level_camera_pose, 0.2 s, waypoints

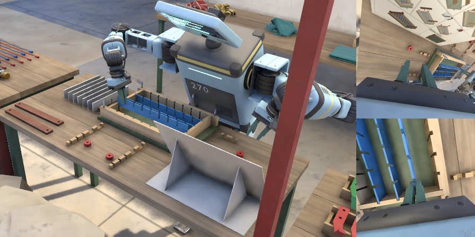R -212 886 1630, 21 97 -15, -58 0 -81, 4. L 320 752 1183, -35 90 25, -83 -43 35, 30. Base. Camera 960, 3 51 86, 100 -5 0
R447721658521597485442500419004 L580688546465590525417457535030 B500500500

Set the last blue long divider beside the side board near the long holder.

R447723658521596485442500419000
